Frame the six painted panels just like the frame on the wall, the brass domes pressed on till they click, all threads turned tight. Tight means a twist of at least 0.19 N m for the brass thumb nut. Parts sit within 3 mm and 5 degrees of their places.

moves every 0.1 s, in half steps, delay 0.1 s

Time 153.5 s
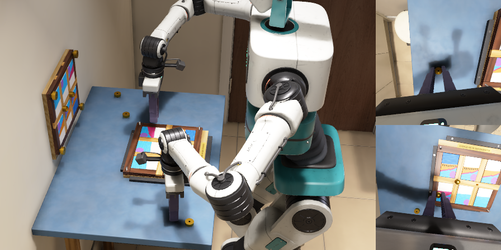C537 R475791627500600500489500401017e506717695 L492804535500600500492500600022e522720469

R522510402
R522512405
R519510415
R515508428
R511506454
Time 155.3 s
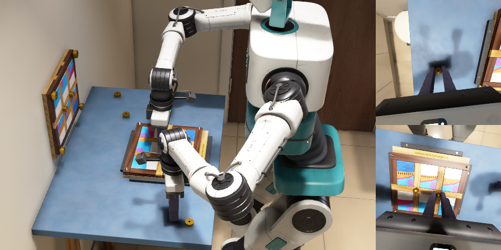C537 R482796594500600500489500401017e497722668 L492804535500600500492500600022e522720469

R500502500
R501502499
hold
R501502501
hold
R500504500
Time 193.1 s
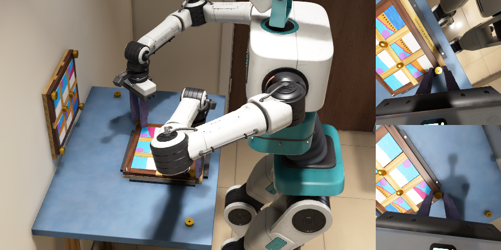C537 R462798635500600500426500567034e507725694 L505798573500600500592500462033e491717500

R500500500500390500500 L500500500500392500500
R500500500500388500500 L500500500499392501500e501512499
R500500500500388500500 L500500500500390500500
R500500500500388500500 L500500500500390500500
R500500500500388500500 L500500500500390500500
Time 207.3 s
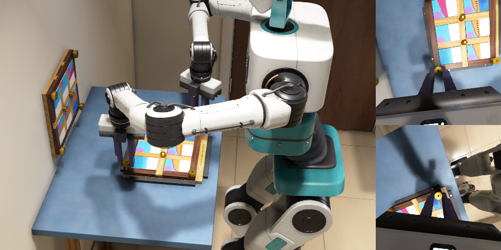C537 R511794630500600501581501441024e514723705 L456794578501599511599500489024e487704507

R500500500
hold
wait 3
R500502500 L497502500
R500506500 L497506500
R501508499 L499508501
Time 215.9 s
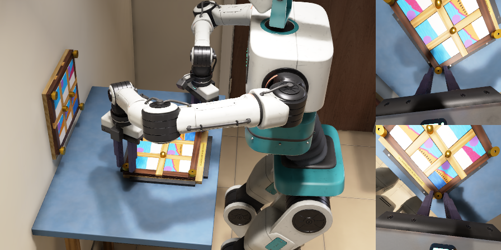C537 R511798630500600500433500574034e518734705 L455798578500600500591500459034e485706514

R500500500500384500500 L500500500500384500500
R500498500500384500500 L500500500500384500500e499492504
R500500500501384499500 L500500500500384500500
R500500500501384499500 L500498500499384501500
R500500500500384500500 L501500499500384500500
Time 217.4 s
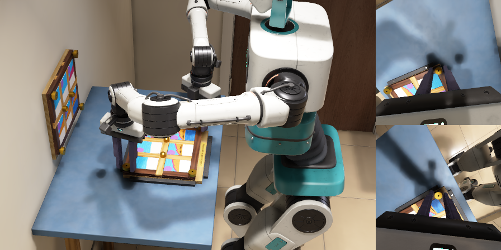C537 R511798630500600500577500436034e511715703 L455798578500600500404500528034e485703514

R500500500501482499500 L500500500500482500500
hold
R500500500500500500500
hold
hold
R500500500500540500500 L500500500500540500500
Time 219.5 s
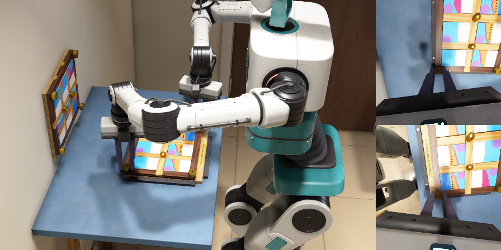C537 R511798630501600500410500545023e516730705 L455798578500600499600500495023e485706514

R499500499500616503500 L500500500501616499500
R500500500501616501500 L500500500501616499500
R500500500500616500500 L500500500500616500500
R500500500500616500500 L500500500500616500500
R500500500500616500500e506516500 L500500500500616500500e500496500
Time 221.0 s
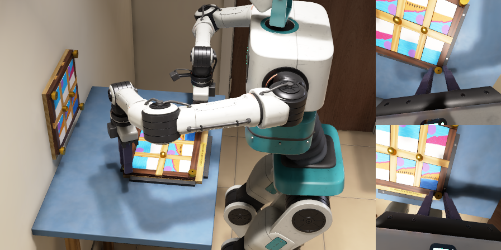C537 R511798630500600500493500600033e519737704 L455798578500600500546500411033e485707513

R500498500499384499500 L500500500500384500500e499492504
R500500500500384500500 L500500500500384500500
R500500500500384500500 L500500500500384500500
R500500500500384500500 L500498500500384500500
R500500500500384500500 L500500500500384500500
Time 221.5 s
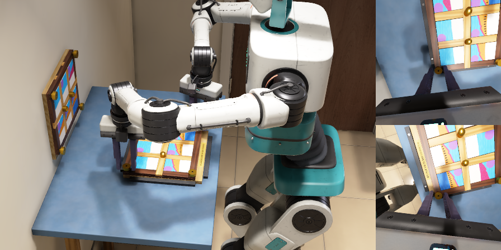C537 R511798630500600500407500538033e517731705 L455798578500600500600500502033e485706514

R500500500500384500500 L500500500499384501500
R500500500500384500500e490472499 L500500500499384501500e496492502
R500500500501384499500 L500500500501384501500
R500498500501384499500 L500500500501384501500
R499500499500384500500 L501502499500384500500
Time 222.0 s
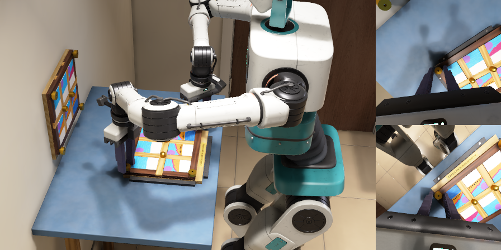C537 R511798630500600500425500434033e514724704 L455798578500600500542500591033e485705514

R500500500500384500500 L501500501499384499500e500490503
R500500500500384500500 L500500500500384500500
R500500500500384500500 L499498501500384500500
R500500500501384499500 L500500500500384500500
R500498500501384499477 L500500500500384500477
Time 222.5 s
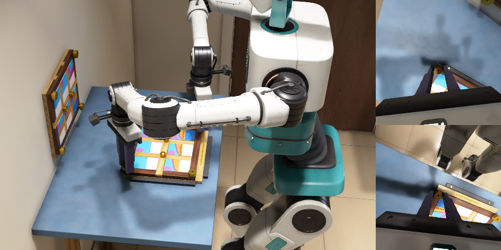C537 R511798630500600500526500403033e512719704 L455798578500600500438500578033e485704514

R500500500500394500500e494476498 L500500500500392500500
R500500500500410500500 L500500500500410500500
R500500500500446500500 L500500500500446500500
R500500500500482500500
hold
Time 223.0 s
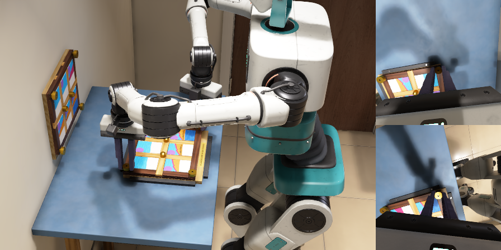C537 R511798630500600500586500449023e511714703 L455798578500600500401500512022e485703514

hold
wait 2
R500500500500540500500 L500500500499540499500
R500500500500580500500 L500500500499580499500e499500504
R500500500500602500500 L500500500500602500500
R500500500500612500500 L500500500500612500500
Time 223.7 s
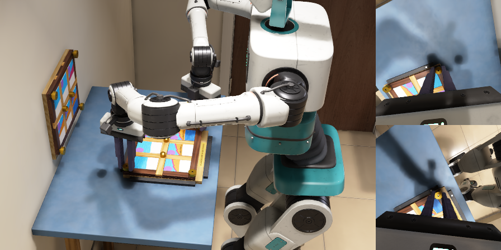C537 R511798630500600500567500426022e511716703 L455798578500600500409500541022e485703515

R500500500500616500500 L500500500500614500500
R500500500500616500500e504516501 L500500500500616500500
R501500499500616500500 L500500500500616500500e500500500
R501500499500616500500 L500500500501616499500
R501500499500616500500 L500500500501616499500
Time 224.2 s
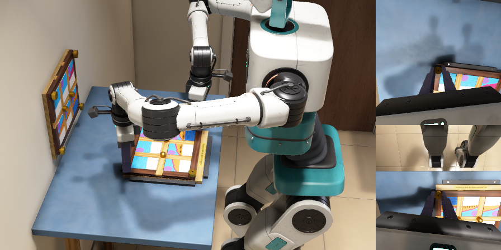C537 R511798630500600500465500407022e513721704 L455798578500600500495500600022e485704514

R500500500500616500500 L500500500500616500500
R500500500500616500500 L499500501500618500500
R500500500500616500500 L499500501500618500500e501496499
R500500500500616500500 L499500501500616500500
R499500499501616501500 L500500500500616500500
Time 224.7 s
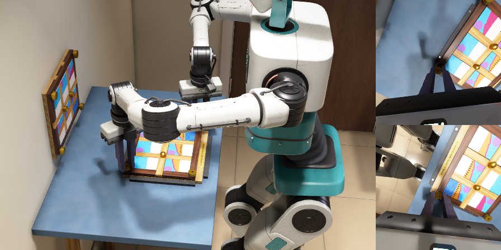C537 R511798630500600500400500490022e515728705 L455798578500600500587500549022e485705514

R499500499501616501500e504518496 L500500500501616499500
R499500499500616500500 L500500500501616499500
R499500499499616501500 L501500501501616499500
R499500499500616503500 L501500501500616500500
R499500499501616501500 L501500501500616500500
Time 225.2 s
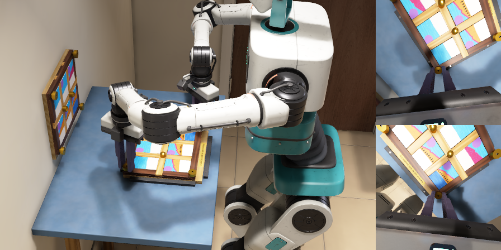C537 R511798630501600500447500585022e518734704 L455798578500600500582500443022e485707513

R499500499500616500500e505516494 L501500501501616499500e499498501
R499500499500618503500 L501500501501618499500
R500500500501616501511 L501500501500616500511
R500500500500606500500 L501500501500606500500
R500500500500584500500 L500500500500584500500
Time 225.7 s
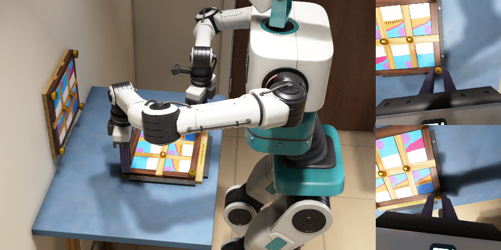C537 R511798630500600500553500585022e520741704 L455798578500600500486500401022e485707513

R500500500500514500500 L500500500500514500500
R500500500500442500500 L500500500500442500500
R500500500500402500500 L501500499500404500500e500492500
R500500500500388500500 L501500499500388500500
R500500500500384500500 L500500500500384500500
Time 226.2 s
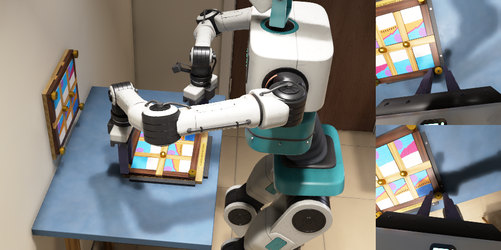C537 R511798629500600500547500589033e520740704 L455798578500600500492500400033e485707513

R500500500500384500500 L500500500500384500500
R500500500500384500500 L499500499500384500500e499492504
R501500501500384500500 L500500500500384500500
R499500501500384500500 L499500501500384500500
R500500500499384499500 L500498500500384500500
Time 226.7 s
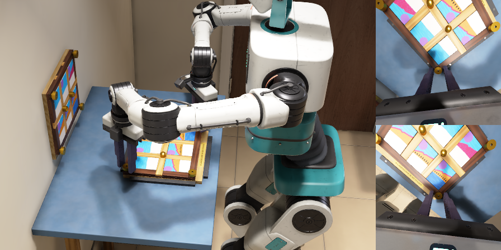C537 R511798630500600500441499581033e517734704 L455798578500600500586500449033e485706514

R500500500499384499500e492470501 L500500500500384500500
R500500500500384500500 L500500500501384501500
R500500500500384500500 L500500500501384501500
R501500499500384500500 L500500500500384500500
R500498500500384500500 L500500500500384500500e499492504
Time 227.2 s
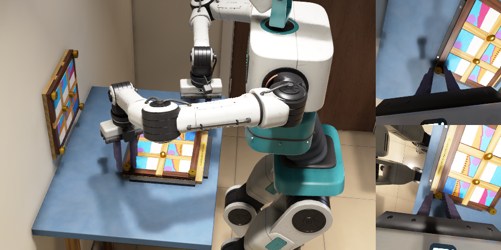C537 R511798630500600500401500483033e515727705 L455798578500600500584500554033e485706514

R500500500501384499500 L500500500500384500500
R500500500500384500500 L500500500500384500500
R500500500500384500500 L500500500500382500500
R500500500500384500500 L500500500500384500500
R499500499500384500500e491472495 L500500500500384500500e500492503
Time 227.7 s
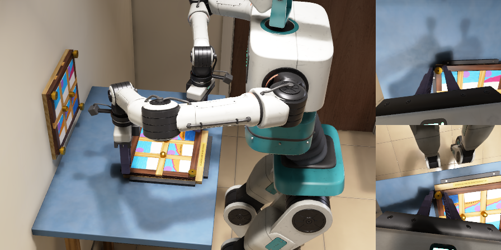C537 R511798630500600500471500404033e513721704 L455798578500600500488500599033e485705514

R500500500501384499500 L500500500500384500500
R500498500501386499477 L500500500500386500477
R500500500500394500500 L500500500500394500500
R500500500500408500500 L500500500500408500500
R500500500500446500500 L500500500499446499500
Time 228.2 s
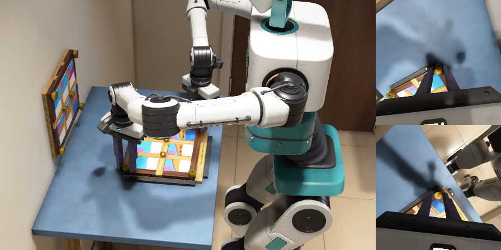C537 R511798629500600500571500430033e511715703 L455798578500600500407500536033e485703514

R500500500500482500500 L500500500499482499500
hold
hold
hold
hold
R500500500500540500500 L500500500500540500500
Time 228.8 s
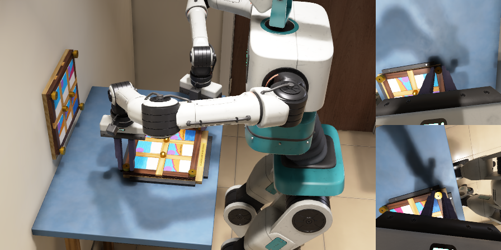C537 R511798630500600500586500449022e511714703 L455798578500600500401500512024e485703515

R500500500500582500500 L500500500500582500500e500500500
R500500500500602500500 L500500500500602500500
R500500500500610500500 L500500500500610500500
R500500500500616500500 L500500500500614500500
R500500500500616500500e504516501 L500500500501616499500
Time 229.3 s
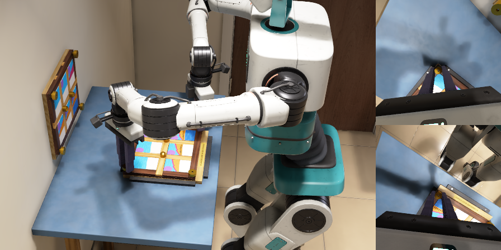C537 R511798630500600500520500402022e512718704 L455798578500600500443500582024e485704514

R500500500500616500500 L500500500501618499500e500500500
R500500500500616500500 L500500500500618500500
R500500500500616500500 L500500500500616500500
R500500500500616500500 L500500500500616500500
R500500500500616500500 L500500500500616500500
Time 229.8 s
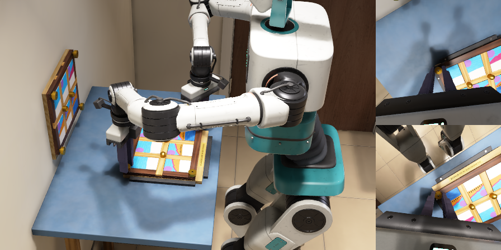C537 R511798630500600500421500439022e514724705 L455798578500600500548500588024e485705514

R500500500500618500500 L500500500500616500500
R500500500500618500500 L500500500500616500500e501496499
R499500499500616500500e504516498 L500500500500616500500
R499500499500616500500 L500500500500618500500
R499500499500616500500 L500500500500618500500
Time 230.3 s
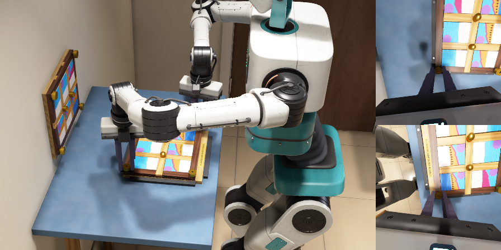C537 R511798630500600500410500544022e516730705 L455798578500600500600500496024e485705514

R499500499500616500500 L500500500500616500500
R499500499500616500500 L500500500500616500500
R499500499500616500500 L500500500500616500500
R500500500500618500500 L500500500500616500500
R500500500500618500500e507514498 L500500500500616500500e499498501
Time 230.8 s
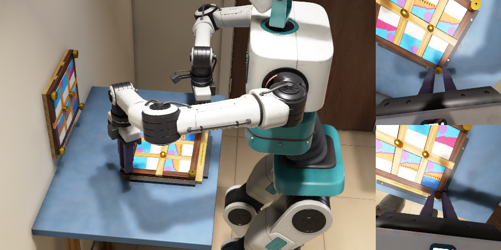C537 R511798630500600500500500600022e519737704 L455798578499600500540500408024e485707513

R500500500500614500511e509522492 L500500500500616500510
R500500500500606500500 L500500500500608500500
R500500500500584500500 L500500500499584499500
R500500500500514500500 L500500500499514499500
R500500500500442500500 L500500500500442500500
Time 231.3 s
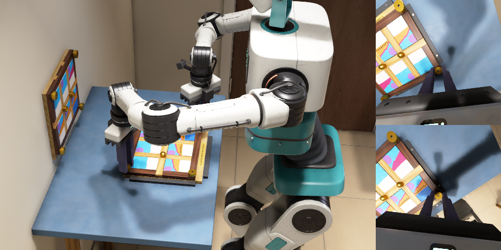C537 R511798630500600500578500563033e522744703 L455798578500600500454500411027e485707513

R500500500500404500500 L500500500500404500500
R500500500500388500500 L500500500500388500500e500494500
R500500500500384500500 L500500500500384500500
R500500500500384500500 L500498500500384500500
R500500500500384500500e486470501 L500500500500384500500
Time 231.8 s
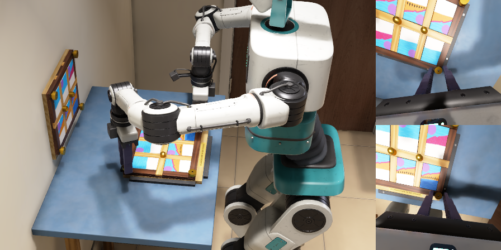C537 R511798630500600500493500600033e520738704 L455798578500600500546500411034e485707513

R500500500500384500500 L500500500500384500500
R500500500500384500500 L500500500500384500500e499490504
R501500501501384499500 L500500500500384500500
R500498500500384500500 L500500500500384500500
R500498500500384500500 L500500500500384500500
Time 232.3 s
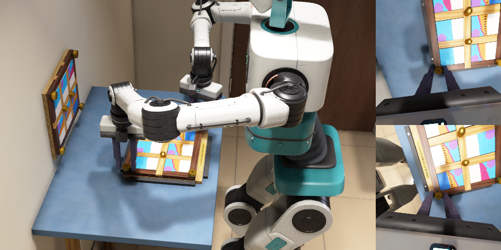C537 R511798630500600500407500538033e516731704 L455798578500600500600500502034e485706514

R500500500500384500500 L500500500499384501500
R500500500499384499500 L500500500499384501500
R500500500501384499500e490472499 L500500500500384500500
R500500500501384499500 L500500500500384500500
R499500499500384500500 L501500499500384500500
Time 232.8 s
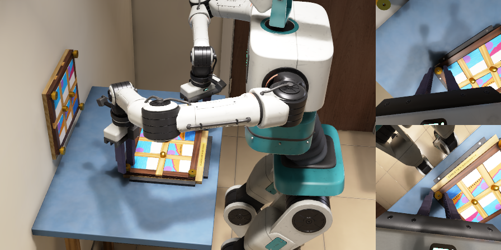C537 R511798630500600500425500434033e514724705 L455798578500600500542500591034e485705514

R500500500500384500500 L500500500500384500500e499494504
R500500500500384500500 L500500500500382500500
R500500500500384500500 L500500500500382500500
R500500500500384500500 L500498500500384500500
R501500499501386499477e491474492 L500498500500386500476e502490504
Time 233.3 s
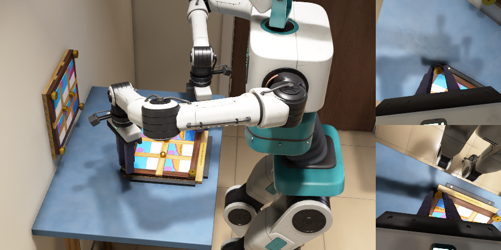C537 R511798630500600500526500404033e512719704 L455798578500600500437500578034e485704514

R500498500500394500500 L500500500500394500500
R500498500500408500500 L500500500500410500500
R500500500500446500500 L501500501500446500500
R500500500500482500500
hold
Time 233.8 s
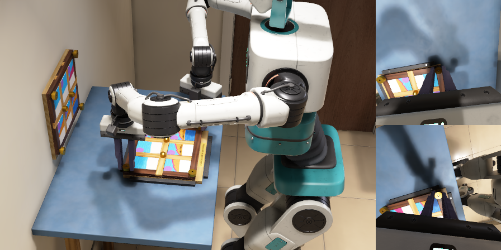C537 R511798630500600500586500449022e511714703 L455798578500600500401500513023e485703514

hold
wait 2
R500500500500540500500 L500500500500540500500
R500500500500582500500 L500500500500580500500
R500500500500602500500 L500500500500600500500
R500500500500610500500 L500500500500612500500
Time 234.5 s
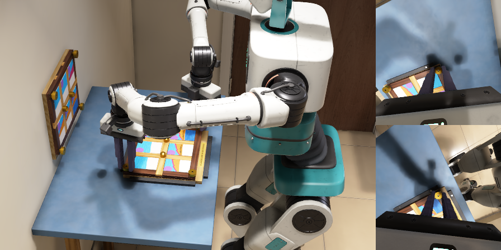C537 R511798630500600500567500425022e511716703 L455798578500600500409500542023e485704514

R500500500500616500500e504516501 L500500500500616500500
R500500500500616500500 L500500500500616500500
R500500500500616500500 L500500500500616500500e499496504
R500500500500616500500 L500500500500616500500
R500500500500616500500 L500500500500616500500
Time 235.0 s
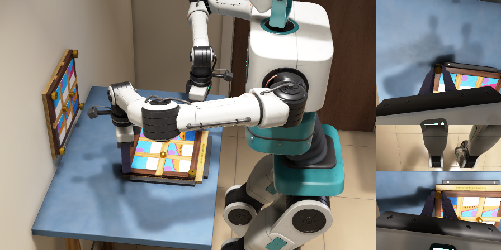C537 R511798630500600500465500406022e513721704 L455798578500600500495500600023e485704514

R500500500500616500500 L500500500500618500500
R500500500500618500500 L500500500500618500500
R500500500500618500500e506516500 L500500500500616500500
R500500500500616500500 L500500500500616500500
R500500500500616500500 L500500500500616500500
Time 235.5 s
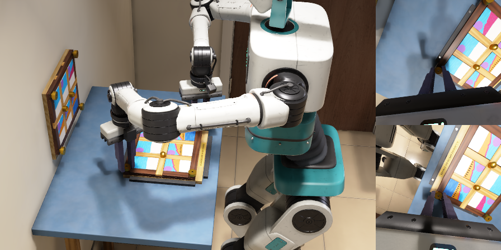C537 R511798630500600500400500490022e515727705 L455798578500600500587500549023e485706514

R500500500500616500500 L500500500500616500500e500500500
R500500500500616500500 L500500500500616500500
R500500500500616500500 L500500500500618500500
R500500500500618500500 L500500500500618500500
R500500500500618500500 L500500500500616500500
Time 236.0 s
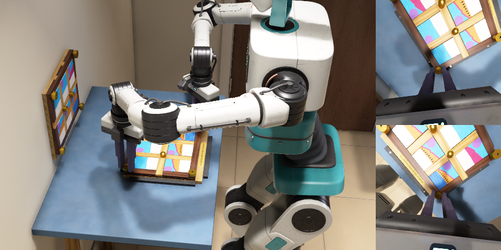C537 R511798630500600500447500585022e518734705 L455798578500600500582500443023e485707514

R500500500500616500500e506516500 L500500500500616500500e500498500
R500500500500616500500 L500500500500616500500
R500500500500614500511 L500500500500616500510
R500500500500606500500 L500500500500608500500
R500500500500586500500 L500500500500586500500
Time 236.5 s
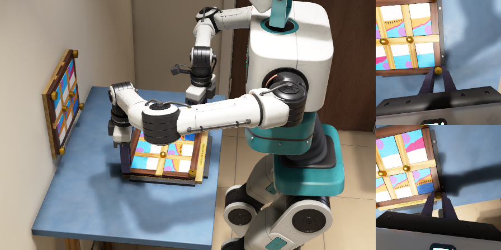C537 R511798630500600500552500585022e521740704 L455798578500600500486500401023e485707513

R500500500500516500500 L500500500500516500500
R500500500500444500500 L500500500500446500500e498496506
R500500500500406500500 L500500500500408500500
R500502500500392500500 L500500500500394500500
R500500500500390500500 L500500500500392500500
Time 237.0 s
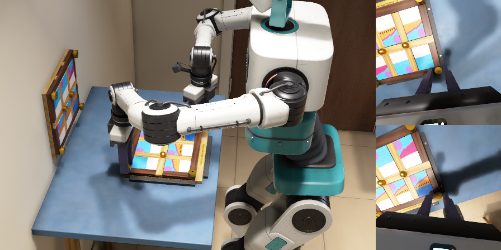C537 R511798630500600500548500588033e521740704 L455798578499600500490500401033e485707513

R500500500500388500500 L500500500500390500500e499492504
R500500500500388500500 L500500500500390500500
R500500500500388500500 L500500500500390500500
R500498500500388500500 L500498500500390500500
R500500500500388500500 L500500500500392500500
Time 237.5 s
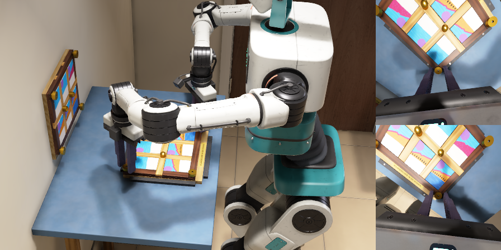C537 R511798630500600500446500584033e518734705 L455798578500600499581500442033e485706514

R500500500500388500500 L500500500501392501500
R501500499500390500500e490472499 L500500500501390501500
R500500500500390500500 L500500500500390500500
R500500500501388499500 L500500500500390500500e499492504
R500500500501388499500 L500500500500390500500
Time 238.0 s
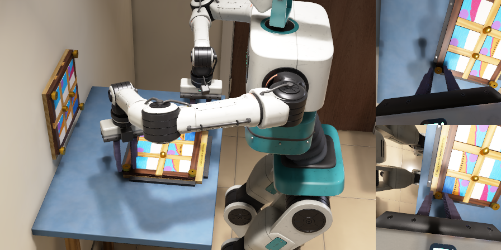C537 R511798630499600500400499494033e515727705 L455798578500600500591500541033e485706514

R500500500499388499500 L500500500500392500500
R500498500499388499500 L500502500500392500500
R500500500500388500500 L500500500500390500500
R500500500500388500500 L500500500500390500500e499492504
R500500500500390500477 L500500500500392500477
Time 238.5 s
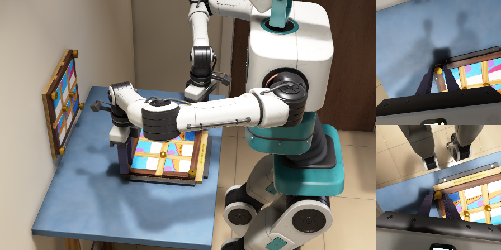C537 R511798630500600500458500409033e513722704 L455798578500600500510500600033e485705514

R500500500500398500500 L500500500500400500500
R500500500500412500500 L500500500500414500500
R500500500500448500500e494484492 L500500500500448500500
hold
R500500500500498500500
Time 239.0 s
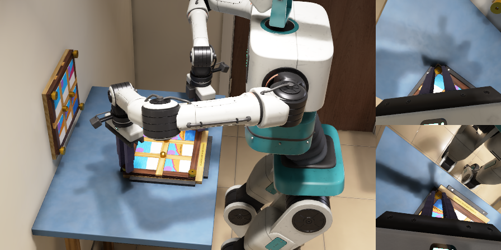C537 R511798630500600500539500408022e512717704 L455798578500600500434500575022e485704514

hold
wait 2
R500500500500538500500 L500500500500538500500
R500500500500580500500 L500500500500578500500
R500500500500600500500 L500500500500598500500
R500500500500608500500 L500500500500606500500e499496504
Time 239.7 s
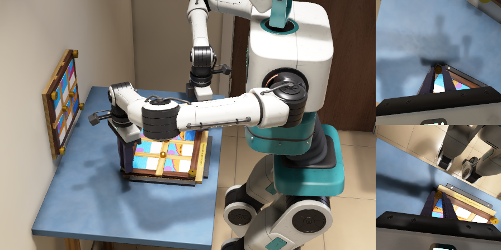C537 R511798630500600500511500401022e512718704 L455798578500600500457500590022e485705514

R500500500500614500500 L500500500500612500500
R500500500500614500500 L500500500500614500500
R500500500500614500500 L500500500500614500500
R500500500500616500500e506516500 L500500500500614500500
R500500500500616500500 L500500500500614500500
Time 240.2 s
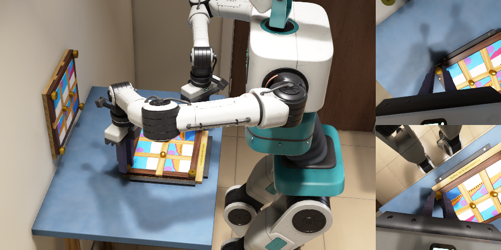C537 R511798630500600500419500442022e514725705 L455798578500600500556500583024e485705514

R500500500500614500500 L500500500500614500500
R500500500500616500500 L500500500500614500500
R499500499500618500500 L500500500500614500500
R500500500500618500500 L500500500501612499500
R500500500500616500500e507516501 L500500500501612499500e500498500
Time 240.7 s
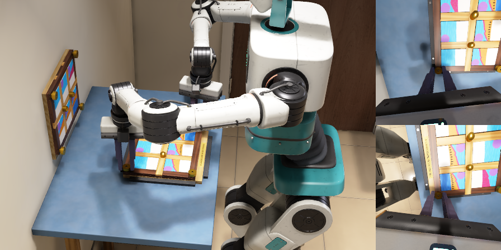C537 R511798630500600500411500545025e516731705 L455798578500600500600500490023e485707514

R500500500500616500500 L500500500500614500500
R500500500501616501500 L500500500500612500500
R500500500501608501500 L500500500500602500500
R500500500500592500500 L500500500500588500500
R500502500500554500500 L501500501500556500500
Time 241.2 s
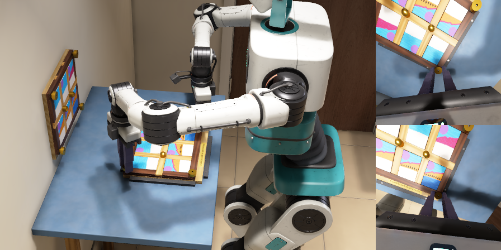C537 R511798630500600500496500600024e519737704 L455798578500600500544500410024e485707513

R500502500500520500500 L500500500
L500500500500504500500
hold
R500502500500504500500
R500502500500516500500
